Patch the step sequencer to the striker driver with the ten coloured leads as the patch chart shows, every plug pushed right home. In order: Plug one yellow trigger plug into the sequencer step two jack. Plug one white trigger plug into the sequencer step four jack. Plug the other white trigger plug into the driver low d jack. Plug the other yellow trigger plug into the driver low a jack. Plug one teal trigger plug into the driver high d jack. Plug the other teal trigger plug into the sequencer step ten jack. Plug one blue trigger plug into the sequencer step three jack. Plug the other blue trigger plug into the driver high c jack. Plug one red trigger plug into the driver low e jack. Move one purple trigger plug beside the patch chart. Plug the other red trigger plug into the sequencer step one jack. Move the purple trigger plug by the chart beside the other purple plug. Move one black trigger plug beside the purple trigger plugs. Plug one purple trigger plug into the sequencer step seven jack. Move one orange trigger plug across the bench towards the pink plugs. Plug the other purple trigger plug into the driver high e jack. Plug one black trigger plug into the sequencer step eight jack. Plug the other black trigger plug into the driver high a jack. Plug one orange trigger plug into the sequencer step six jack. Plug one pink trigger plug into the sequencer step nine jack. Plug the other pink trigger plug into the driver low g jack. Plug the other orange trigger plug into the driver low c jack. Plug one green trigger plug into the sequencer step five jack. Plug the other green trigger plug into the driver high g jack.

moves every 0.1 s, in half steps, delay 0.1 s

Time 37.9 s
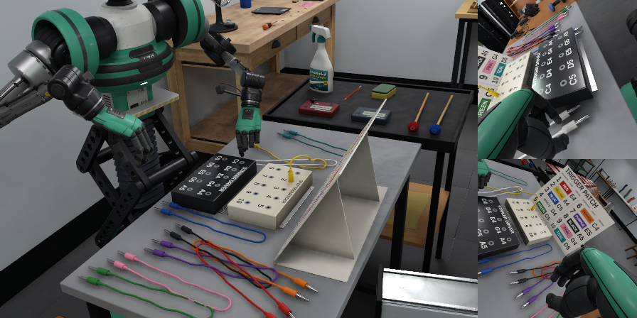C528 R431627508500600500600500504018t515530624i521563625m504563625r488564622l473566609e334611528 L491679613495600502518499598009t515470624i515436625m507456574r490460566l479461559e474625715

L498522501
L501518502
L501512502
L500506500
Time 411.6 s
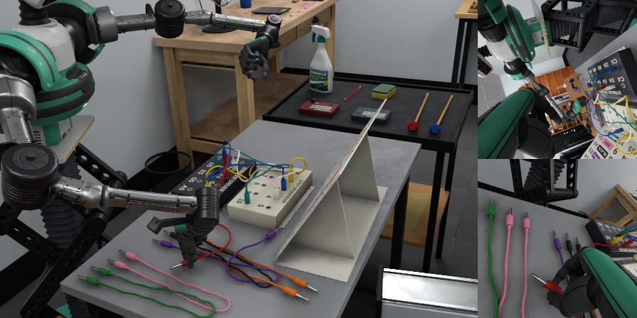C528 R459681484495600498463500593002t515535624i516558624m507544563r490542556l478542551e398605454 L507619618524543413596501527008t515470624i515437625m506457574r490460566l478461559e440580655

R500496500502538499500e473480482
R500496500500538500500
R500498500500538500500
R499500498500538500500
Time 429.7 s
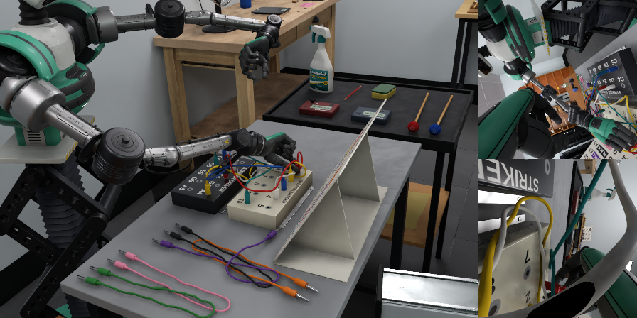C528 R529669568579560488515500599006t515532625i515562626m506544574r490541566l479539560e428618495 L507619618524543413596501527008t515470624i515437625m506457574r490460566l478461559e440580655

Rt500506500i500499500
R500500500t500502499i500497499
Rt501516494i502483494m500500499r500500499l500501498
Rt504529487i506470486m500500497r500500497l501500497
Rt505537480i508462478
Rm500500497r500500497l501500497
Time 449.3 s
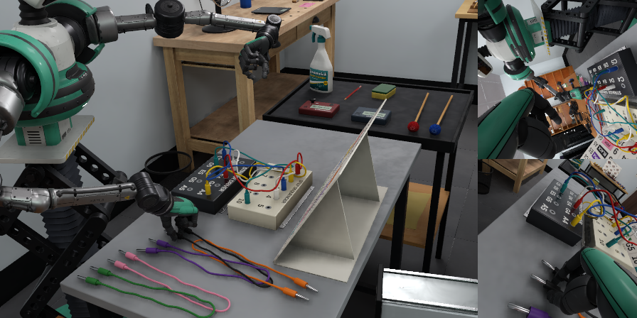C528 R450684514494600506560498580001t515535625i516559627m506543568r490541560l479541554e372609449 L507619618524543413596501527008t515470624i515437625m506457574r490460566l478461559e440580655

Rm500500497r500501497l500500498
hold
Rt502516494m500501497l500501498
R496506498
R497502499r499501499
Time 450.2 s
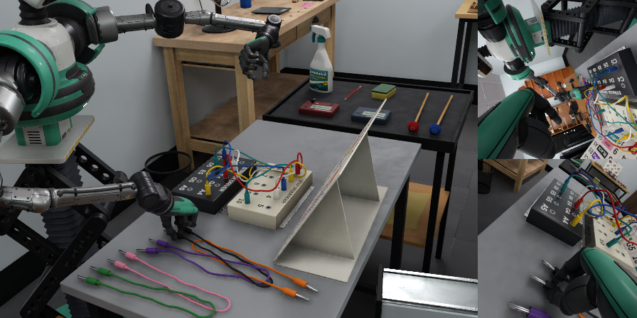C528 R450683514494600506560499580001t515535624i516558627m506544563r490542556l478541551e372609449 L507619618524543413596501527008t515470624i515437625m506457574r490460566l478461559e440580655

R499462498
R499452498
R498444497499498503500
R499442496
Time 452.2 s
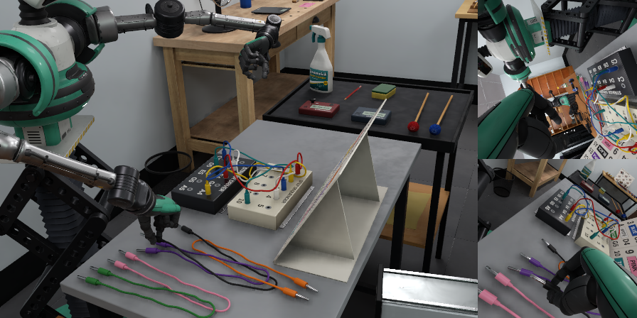C528 R443667488492600504548501588001t515535624i516558627m506544563r490543556l478541551e373570443 L507619618524543413596501527008t515470624i515437625m506457574r490460566l478461559e440580655

R495552503500498500500
R495550493500498500500
R496544491
R498536494
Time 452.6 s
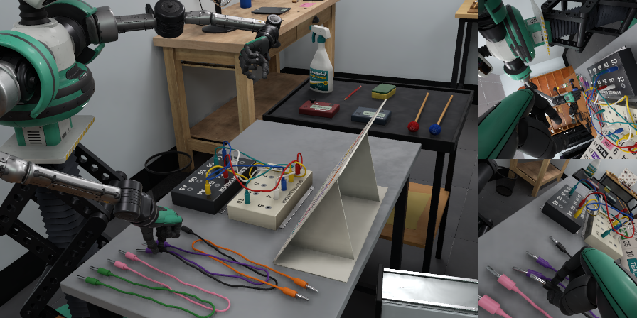C528 R442677491491600504547501588001t515535624i516558627m506544563r490543556l478541551e373581443 L507619618524543413596501527008t515470624i515437625m506457574r490460566l478461559e440580655

R499524498
R499514498
R500506500
hold
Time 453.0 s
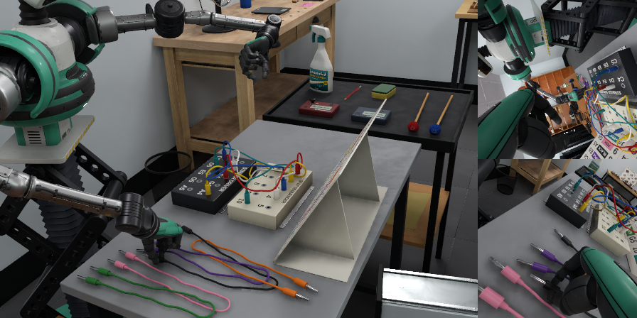C528 R441683490491600503546501589001t515535624i516558627m506544563r490543556l478541551e373587443 L507619618524543413596501527008t515470624i515437625m506457574r490460566l478461559e440580655

hold
hold
hold
hold
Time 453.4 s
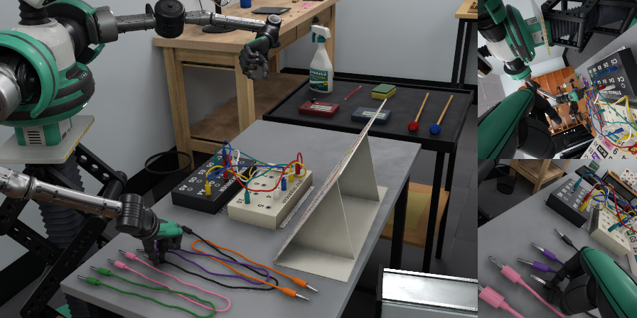C528 R442683490491600503546501589001t515535624i516558627m506544563r490543556l478541551e373587443 L507619618524543413596501527008t515470624i515437625m506457574r490460566l478461559e440580655

Rt502508498i501491497
Rt500501500i500499500
Rt500499500i500501500
Rt500499500i500502500
Rt500498499i500502499
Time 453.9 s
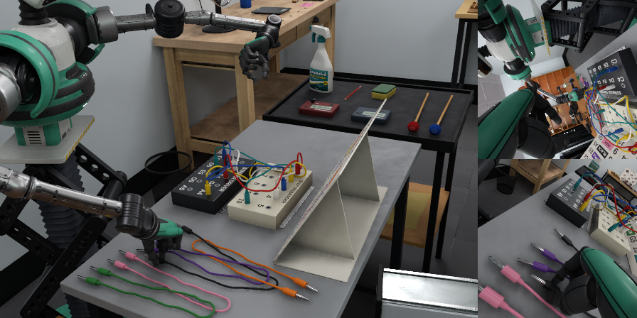C528 R442683490491600503546501589003t515534625i516560627m506544563r490543556l478541551e373587443 L507619618524543413596501527008t515470624i515437625m506457574r490460566l478461559e440580655

Rt500498500i500502500
Rt500495499i499505499m500500503r500499504l500500502
Rt500497500i499503499m500499504r500499503l500499503
Rt500499500m500499508r500498507l501498506
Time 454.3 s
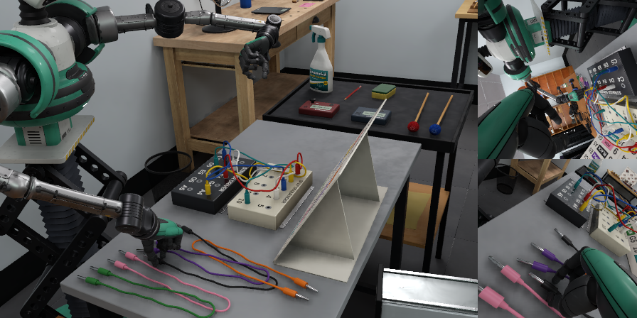C528 R442683490491600503546501589007t515531625i516562626m506544564r490543556l478541551e373587443 L507619618524543413596501527008t515470624i515437625m506457574r490460566l478461559e440580655

Rr500499504l501498505
R500492500i500499500l500500503
R500478500m500500502r500500502l500500502
R505462511499498498500m500500502r500500502l500500502
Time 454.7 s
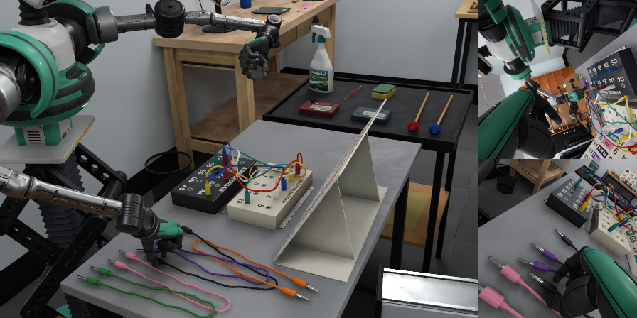C528 R442683490491600503546501589009t515530625i516564625m506543571r490541562l479539557e373587443 L507619618524543413596501527008t515470624i515437625m506457574r490460566l478461559e440580655

R514454527499496496500m500500502r500500502
R520458537499494496500m500500502r500500502
R520472537499496496500
R516486528499498496500
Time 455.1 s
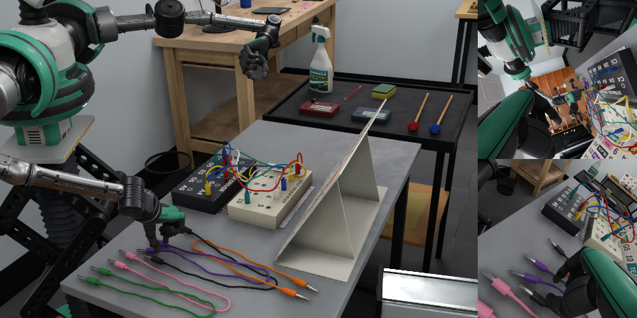C528 R444674494493600502544501590008t515530625i516564625m507543573r490541565l478539559e373583443 L507619618524543413596501527008t515470624i515437625m506457574r490460566l478461559e440580655

R506496513501498497500
Rl500500501
hold
hold
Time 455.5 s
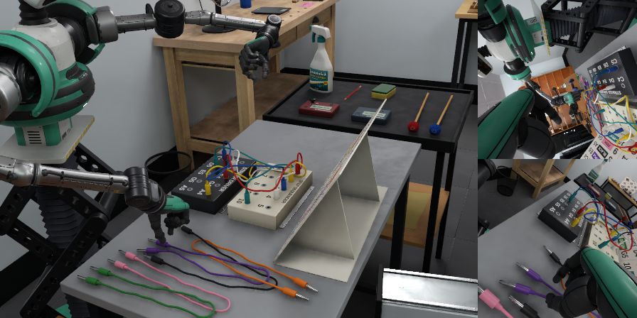C528 R446673498496600502543500590008t515530625i516563625m507543574r490541565l478539559e373586443 L507619618524543413596501527008t515470624i515437625m506457574r490460566l478461559e440580655

R498500501500504500500
R497500502501506502500
R495500503501506502500
R494502502500506500500
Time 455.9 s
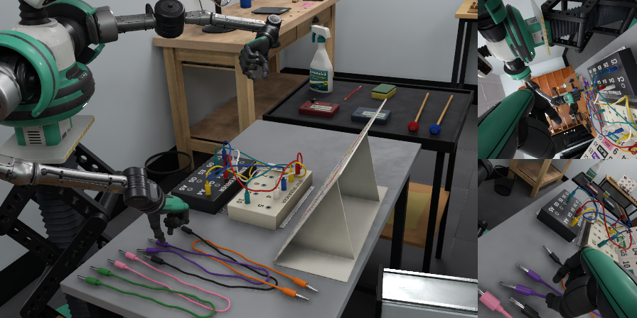C528 R446673498495600503545500589008t515530625i516563625m507543574r490541565l478539560e373585443 L507619618524543413596501527008t515470624i515437625m506457574r490460566l478461559e440580655

hold
R498500501
hold
hold
R492510513
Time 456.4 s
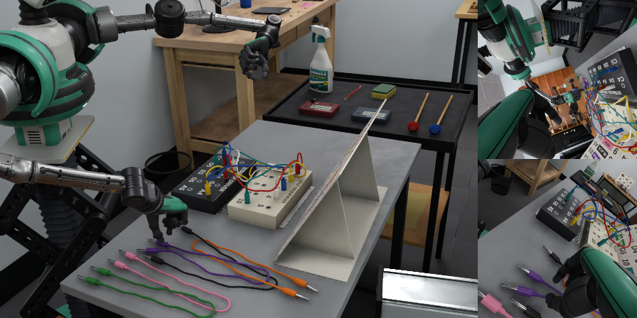C528 R445673499495600503547500588008t515530625i516563625m507543574r490541565l478539560e373584443 L507619618524543413596501527008t515470624i515437625m506457574r490460566l478461559e440580655

R486520526500498500500
R479530536500496500500
R480534538500494500500
R485536527
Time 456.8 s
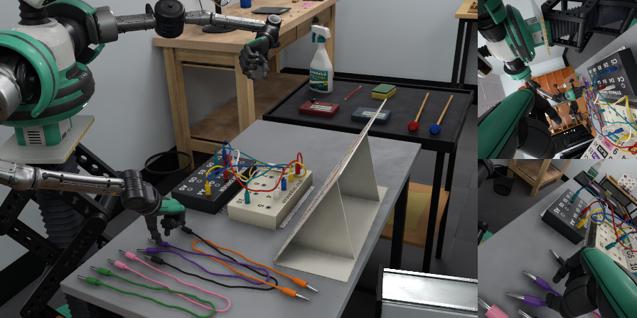C528 R442678504495600503546500589008t515530625i516563625m507543574r490541565l478539560e373588443 L507619618524543413596501527008t515470624i515437625m506457574r490460566l478461559e440580655

R493532512
R498524501
R500518500
hold
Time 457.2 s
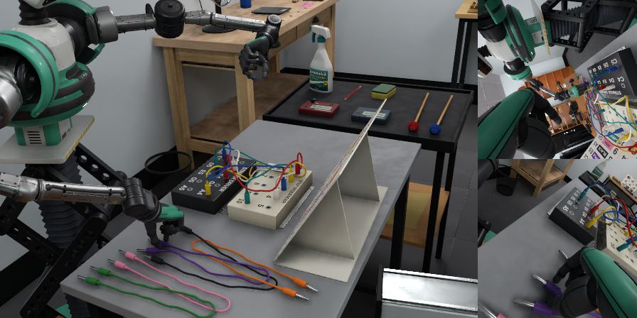C528 R441684507495600503545500590008t515530625i516563625m507543574r490541565l478539560e372596445 L507619618524543413596501527008t515470624i515437625m506457574r490460566l478461559e440580655

hold
Ri499500500
Rt499501500
Rt499504500i499498500
Rt499506500i500496501
hold
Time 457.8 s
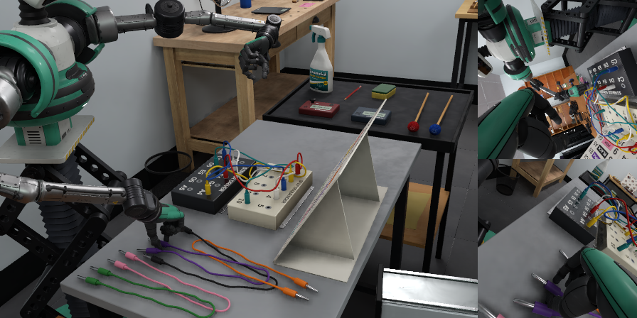C528 R441684507495600503545500590008t515530625i515563625m507543574r490541565l478539560e372596445 L507619618524543413596501527008t515470624i515437625m506457574r490460566l478461559e440580655

Rt500507500i501494500
Rt500502499
Rt501507497i501492497m500500499l501500499
Rt501512495i502487495m500500497r500500497l501500497
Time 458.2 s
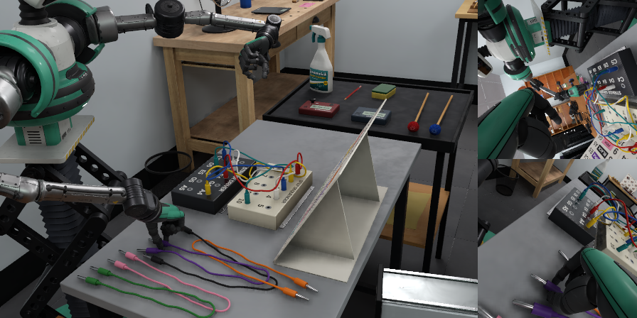C528 R441684507495600503545499590002t515534625i516560627m507543574r490541565l478539560e372596445 L507619618524543413596501527008t515470624i515437625m506457574r490460566l478461559e440580655

Rt502515495i503483494
Ri503484494m500500497r500500497
Rm500500497r500500497l501500498
Rm500500497l501500498
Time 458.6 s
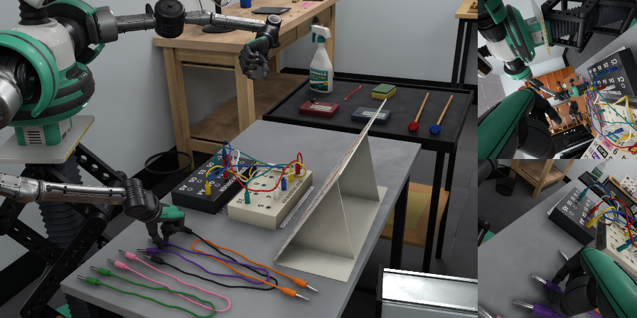C528 R442684507496600503545499589000t515536624i516559626m507543571r490541562l479539557e372596445 L507619618524543413596501527008t515470624i515437625m506457574r490460566l478461559e440580655

Rm500500497r500500497l501500498
R498506497499500503500m500500497r500500497l500500498
R499506496502500511500
R501506494509500520500m500500497r500501497l500500498
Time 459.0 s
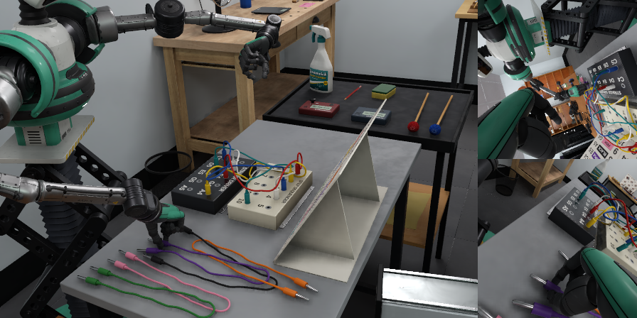C528 R442684507495600503545499589001t515535624i516559626m507543567r490540560l479539555e372597445 L507619618524543413596501527008t515470624i515437625m506457574r490460566l478461559e440580655

R504506492513500530500
R507506493515500533500
R507506493515500536500m500501498r499501499l500501499
R507506493516500538500
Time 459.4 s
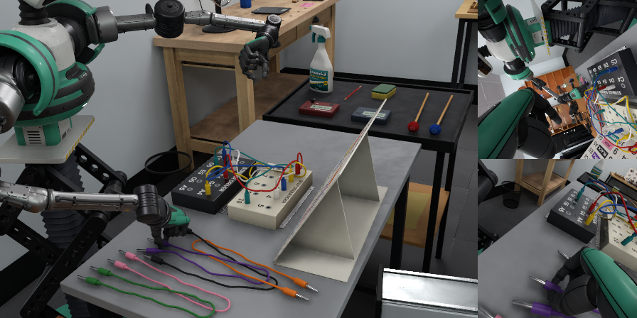C528 R442684506478597512545499589000t515536624i516559626m507543565r490541557l479539553e374605447 L507619618524543413596501527008t515470624i515437625m506457574r490460566l478461559e440580655

R507506495518498536500
R507506495518498536500m500501499r500501499l500501499
R507508495518500536500
R508508494518500536500
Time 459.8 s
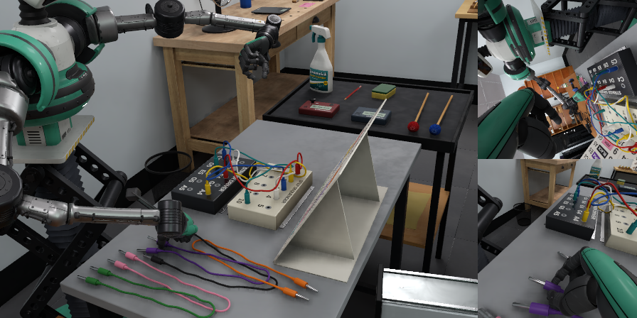C528 R443684506454586523544499590001t516535624i516559626m507545563r490542556l478541552e381615453 L507619618524543413596501527008t515470624i515437625m506457574r490460566l478461559e440580655

R507506495515500533500
R505506497511500526500
R503504498506500515500
hold
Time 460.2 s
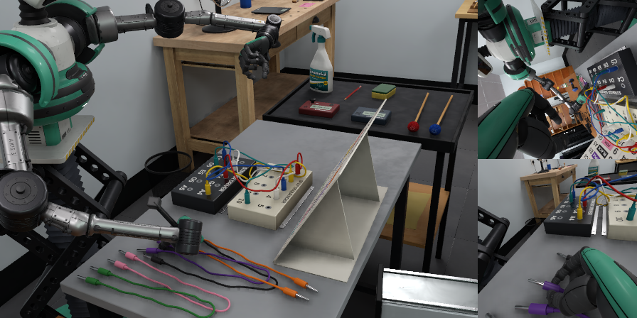C528 R443684506437570532545499589002t516535624i516558626m507545562r490543556l478541551e388622460 L507619618524543413596501527008t515470624i515437625m506457574r490460566l478461559e440580655

hold
R499502498
hold
hold
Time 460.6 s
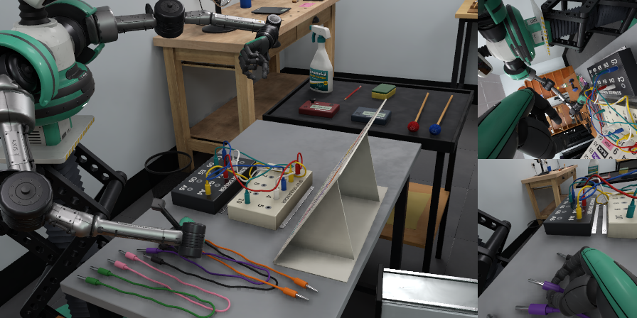C528 R443684506435568533545500589002t516535624i516558626m507545562r490543556l478541551e389623461 L507619618524543413596501527008t515470624i515437625m506457574r490460566l478461559e440580655

hold
hold
hold
R499498498
R500490500
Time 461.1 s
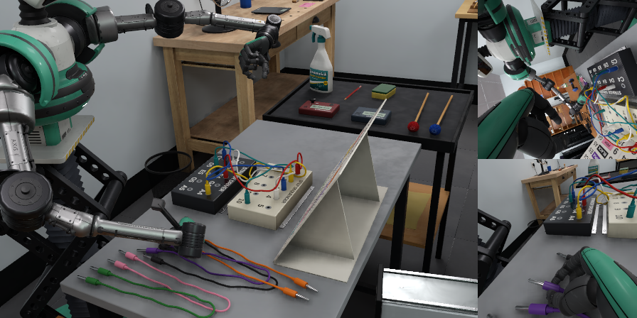C528 R443684506435568533545500589002t516535624i516558626m507545562r490543556l478541551e389623460 L507619618524543413596501527008t515470624i515437625m506457574r490460566l478461559e440580655

R502474499
R507456503499498498500
R521446510495494489500
R537442518493492478500
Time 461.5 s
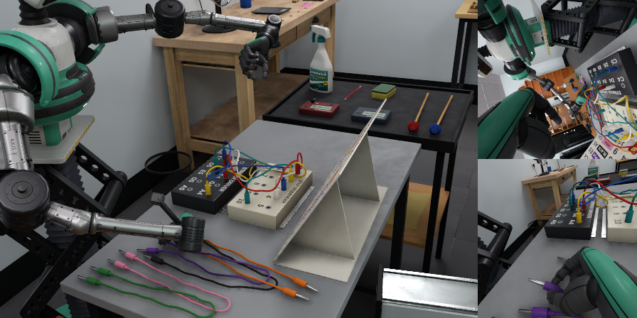C528 R444680506435569532544500590002t516535624i516558626m507545562r490543556l478541551e389621459 L507619618524543413596501527008t515470624i515437625m506457574r490460566l478461559e440580655

R549444525491488472500
R556446529489486469500
R559448533489486466500
R559448530490488464500
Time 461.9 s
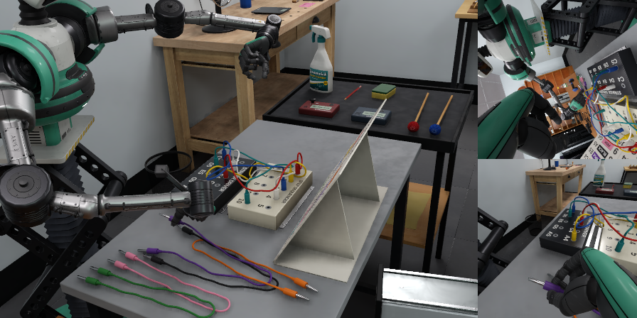C528 R454669510446581522537499593002t516535624i516558626m507545562r490543556l478541551e393618458 L507619618524543413596501527008t515470624i515437625m506457574r490460566l478461559e440580655

R559448530490486464500
R559448530492486464500
R558448531492486464500
R556450529492488464500
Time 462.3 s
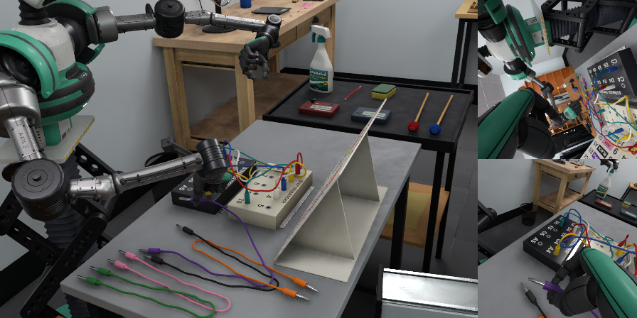C528 R467658516467594511527498596002t516535624i516558626m507545562r490543556l478541551e400617461 L507619618524543413596501527008t515470624i515437625m506457574r490460566l478461559e440580655

R558450528494488463500
R560452524497486463500
R567456517497486463500e536486517
R574462512497488463500
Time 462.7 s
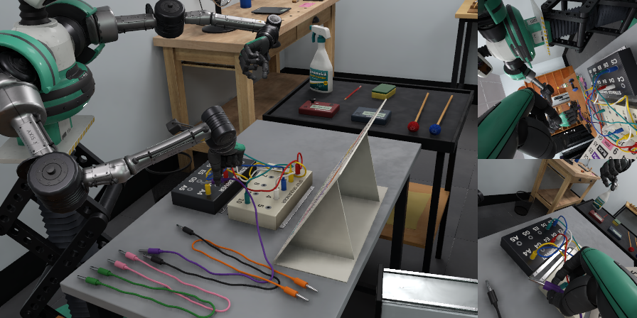C528 R482647521495600505516496599002t516535624i516558626m507545562r490543556l478541551e409614465 L507619618524543413596501527008t515470624i515437625m506457574r490460566l478461559e440580655

R572470521498488462500
R564480536500486461500
R554490558500486461500
R545498573500488461500
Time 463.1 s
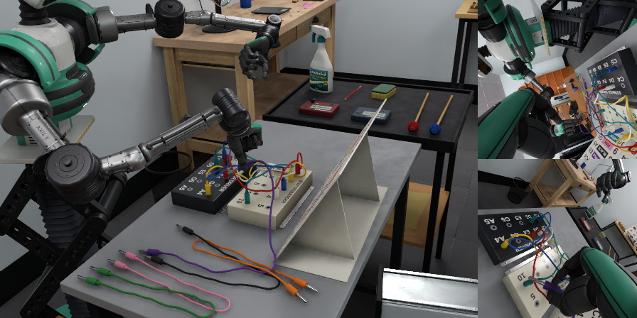C528 R497642527521598504505495600002t516535624i516558626m507545562r490543556l478541551e415614471 L507619618524543413596501527008t515470624i515437625m506457574r490460566l478461559e440580655

R540502584501488463500
R539502585503488462500
R536504584505488461500
R529506582506488462500
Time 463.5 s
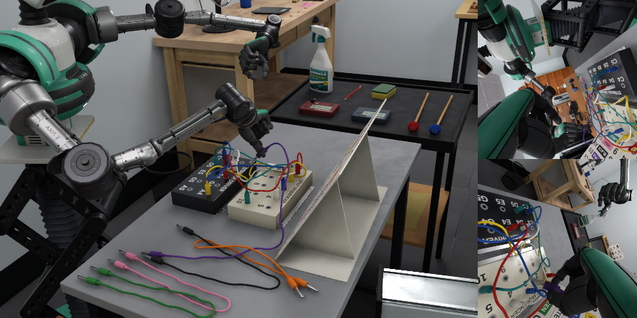C528 R508641544546589507495495600002t516535624i516558626m507545562r490543556l478541551e419618479 L507619618524543413596501527008t515470624i515437625m506457574r490460566l478461559e440580655

R511512580506488462500
R498520574507488464500
R493538558508488466500
R498554536507490471500
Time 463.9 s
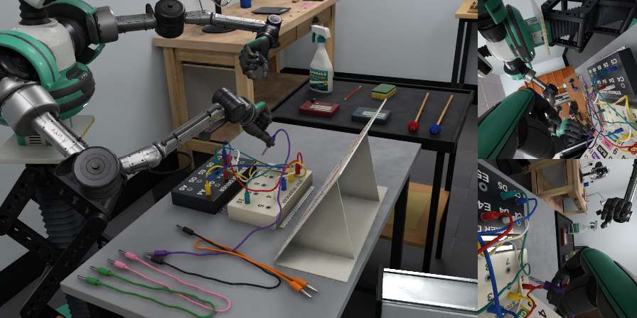C528 R511643558564576514486494599002t516535624i516558626m507545562r490543556l478541551e418623483 L507619618524543413596501527008t515470624i515437625m506457574r490460566l478461559e440580655

R502554518505494479500
R506540508504496485500
R504520502
hold
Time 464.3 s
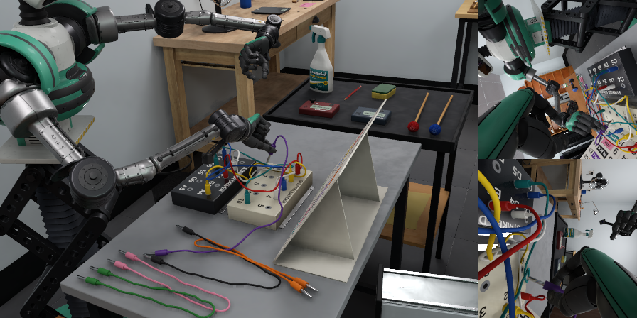C528 R512652564574564520480493598002t516535624i516558626m507545562r490543556l478541551e414629485 L507619618524543413596501527008t515470624i515437625m506457574r490460566l478461559e440580655

hold
hold
R501508502498500494500
R503516505495500489500
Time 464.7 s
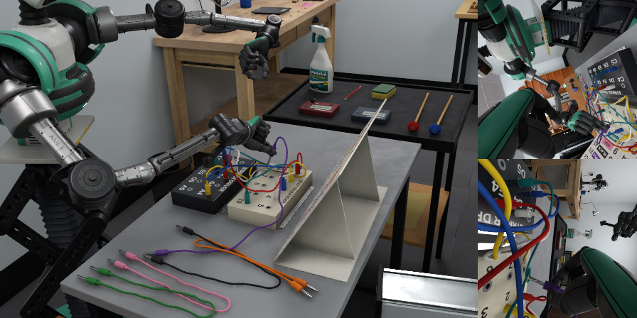C528 R512653564575563520479493598002t516535624i516558626m507545562r490543556l478541551e413629485 L507619618524543413596501527008t515470624i515437625m506457574r490460566l478461559e440580655

R503526505496500491500
R501528502498500494500
R500528500
R500522500
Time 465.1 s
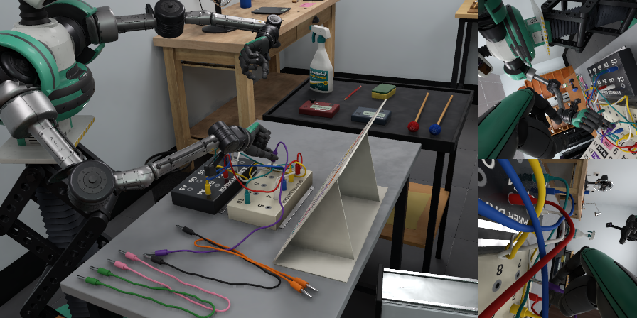C528 R513659564579559519479497598002t516535624i516558626m507545562r490543556l478541551e412631487 L507619618524543413596501527008t515470624i515437625m506457574r490460566l478461559e440580655

hold
R499504498
hold
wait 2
R501504502
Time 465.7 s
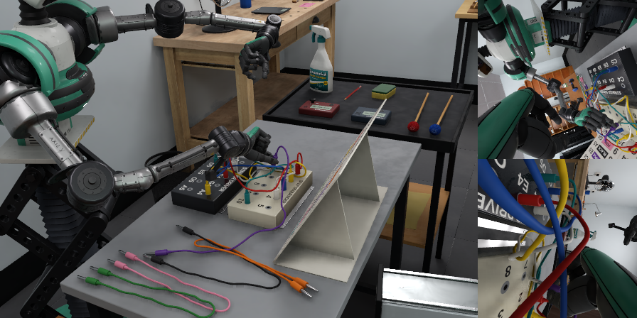C528 R513661564579559519479497598002t516535624i516558626m507545562r490543556l478541551e411632487 L507619618524543413596501527008t515470624i515437625m506457574r490460566l478461559e440580655

R502510503
R501512504
R499512503
R500510500
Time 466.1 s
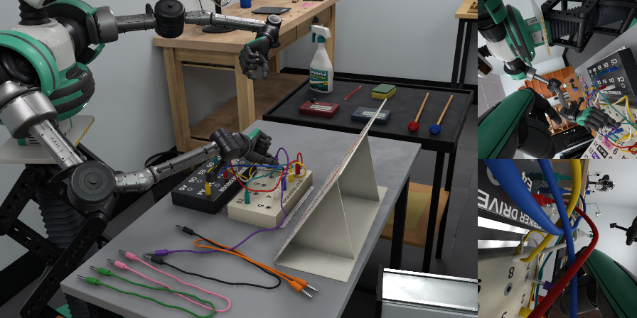C528 R513663565579559519479497598002t516535624i516558626m507545562r490543556l478541551e412632488 L507619618524543413596501527008t515470624i515437625m506457574r490460566l478461559e440580655

R500506500
R500502500
hold
hold
hold
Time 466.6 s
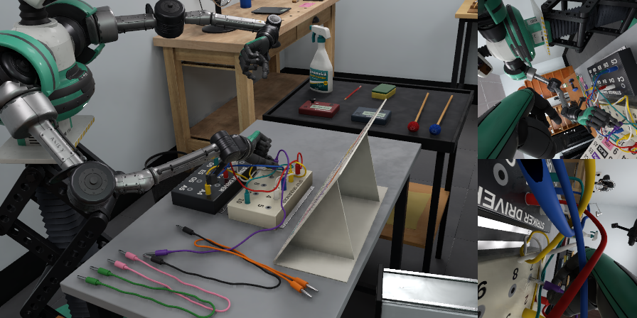C528 R513664565579559519479497598002t516535624i516558626m507545562r490543556l478541551e411632488 L507619618524543413596501527008t515470624i515437625m506457574r490460566l478461559e440580655

hold
R494502499
R492504498
R486504497
R485502496
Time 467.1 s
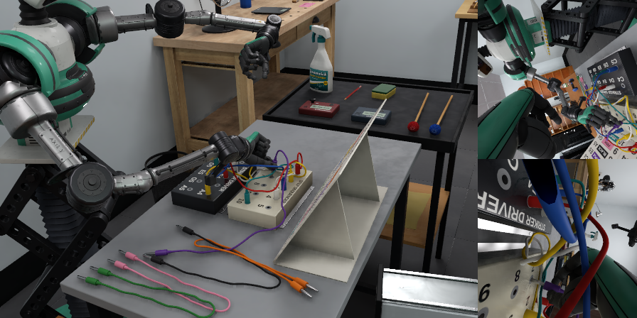C528 R512665565579558519479497598002t516535624i516558626m507545562r490543556l478541551e411633488 L507619618524543413596501527008t515470624i515437625m506457574r490460566l478461559e440580655

R486506497
R491510497
R494512499
R499512498
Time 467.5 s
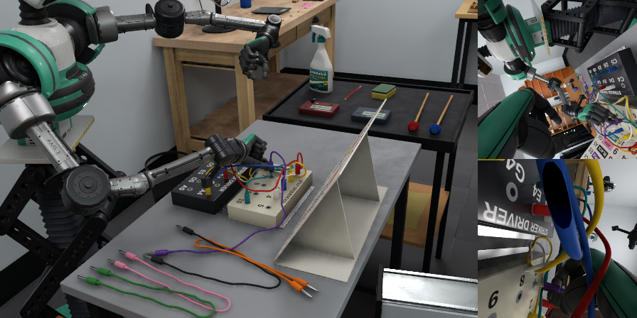C528 R510666564579558519479497598002t515535624i516558626m507545562r490543556l478541551e409633487 L507619618524543413596501527008t515470624i515437625m506457574r490460566l478461559e440580655

R500510500
hold
hold
hold
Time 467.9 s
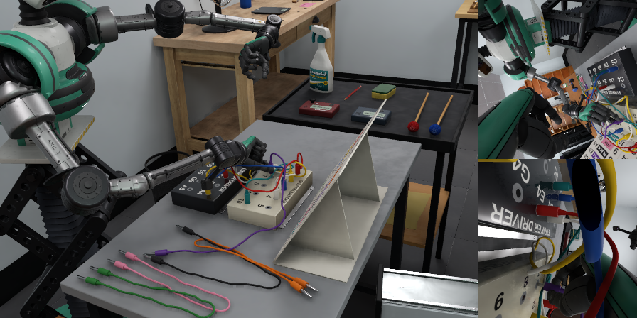C528 R510667564579558519479496598002t515535624i516558626m507545562r490543556l478541551e408634487 L507619618524543413596501527008t515470624i515437625m506457574r490460566l478461559e440580655

Rt501507498i501492498
R500500500t500501500i500499500
Rt500499500i500501500
Rt500498500i500501500
R501498502496500501500t500498500i500502500
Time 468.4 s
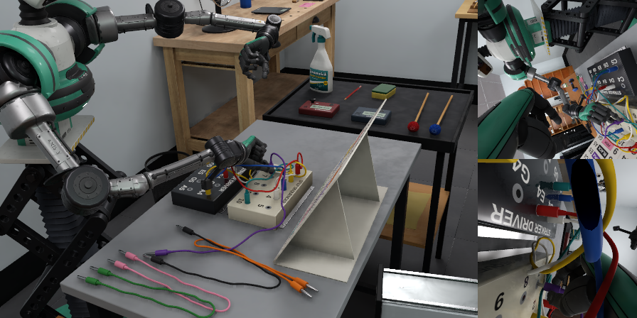C528 R510667564579559519479497598004t515534624i516560626m507545562r490543556l478541551e409634487 L507619618524543413596501527008t515470624i515437625m506457574r490460566l478461559e440580655

R503494501492500503500t501498500i500502500
hold
R500496500497500502500t500499500m500500502r500499501l500499501
Rr500497503l501498503
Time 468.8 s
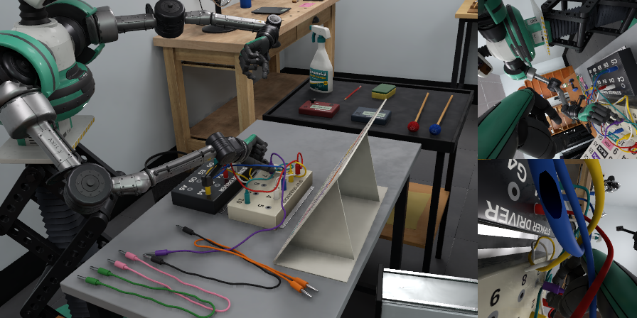C528 R510667564578561517479500598007t515531624i516562626m507545563r490542556l478541551e410633487 L507619618524543413596501527008t515470624i515437625m506457574r490460566l478461559e440580655

Rm500499507r500498506l501498505
Rt500503500i500495500m499498511r500499509l501499507
Rt500505500i500493500
Rt500505500i500493499
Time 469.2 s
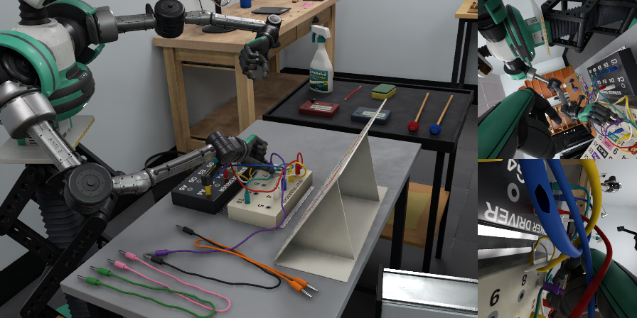C528 R510667564578561517479500598003t515533625i516560626m506543573r490540565l479539558e410633487 L507619618524543413596501527008t515470624i515437625m506457574r490460566l478461559e440580655

Rt500502500i500496499
Rt501515494i503483493m500500498r500500499l500500499
R502500499t503529487i506470485m500500497r500500497l500500497
Rt505538480i508462478
